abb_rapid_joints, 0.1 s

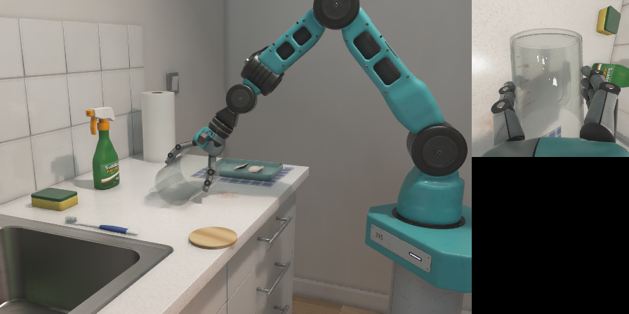R joints 36 32 110 -11 2 4, 521 -301 79, 57 -19 -80, 62 -53 57, 100, tips 0 -62 122, 19 50 123, 0 53 123, -19 55 122. Camera 848 791 395, -38 -90 -24, -92 39 0
MoveAbsJ [36.4,32.2,109.8,-10.5,2.5,3.8], vmax, fine, tool0;
g_MoveTo 100.3;
Set_thumb [0.0,-62.2,122.0];
Set_index [19.3,50.3,123.3];
Set_middle [0.0,52.9,123.1];
Set_ring [-19.3,55.3,122.5];

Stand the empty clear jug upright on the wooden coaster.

MoveAbsJ [34.1,30.5,108.8,-6.7,5.2,4.1], vmax, fine, tool0;
g_MoveTo 85.7;
Set_thumb [0.0,-36.8,127.8];
Set_index [19.3,38.0,124.2];
Set_middle [0.0,39.5,124.7];
Set_ring [-19.3,38.6,124.4];
